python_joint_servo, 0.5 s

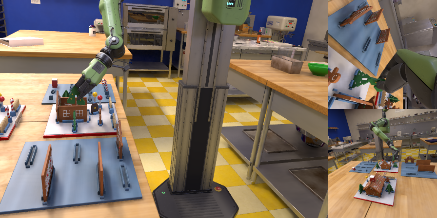R joints -45 81 96 -43 64, 337 -628 137, -11 -59 -80, 98 -19 0, 0, tips 15 37 124, 16 53 126, 6 45 63, -10 43 55. Torso joints 921. Base. Camera 1296 -544 471, -91 21 -36, 20 98 8
arm.servo_j([-0.784, 1.407, 1.676, -0.743, 1.110])
arm.gripper.move(0.000)
arm.move_thumb(0.015, 0.037, 0.124)
arm.move_index(0.016, 0.053, 0.126)
arm.move_middle(0.006, 0.045, 0.063)
arm.move_ring(-0.010, 0.043, 0.055)
torso.move(0.921)
base.move(0.000, 0.000, 0.000)

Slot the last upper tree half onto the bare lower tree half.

arm.servo_j([-0.648, 1.242, 1.486, -0.392, 0.867])
arm.move_thumb(0.016, 0.048, 0.120)
arm.move_index(0.018, 0.041, 0.121)
arm.move_middle(0.006, 0.045, 0.062)
arm.move_ring(-0.010, 0.042, 0.056)
